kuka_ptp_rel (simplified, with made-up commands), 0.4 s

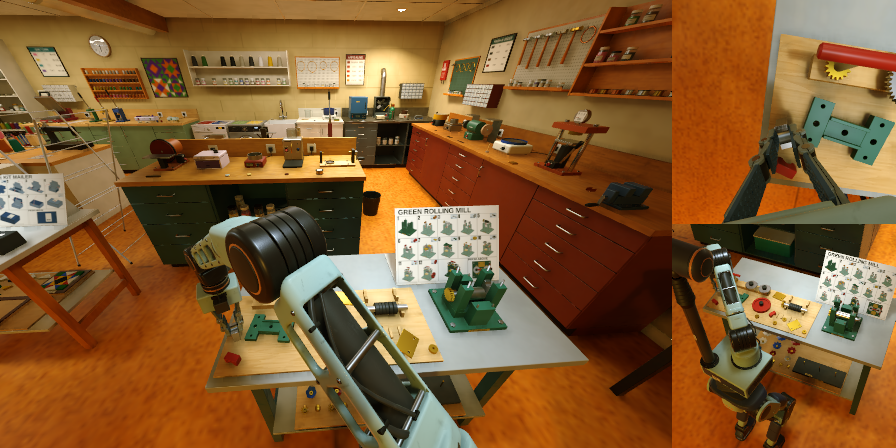R joints -52 49 4 76 -3 55 23, 384 487 54, 0 1 -100, 54 -84 -1, 20. Torso joints 340. Base. Camera 9 143 678, 84 8 -54, 9 -100 0

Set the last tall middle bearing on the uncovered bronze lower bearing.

PTP_REL {A1 1.19, A2 -3.51, A3 0.03, A4 2.20, A5 0.21, A6 1.36, A7 -0.67}
GRIP(10.9)
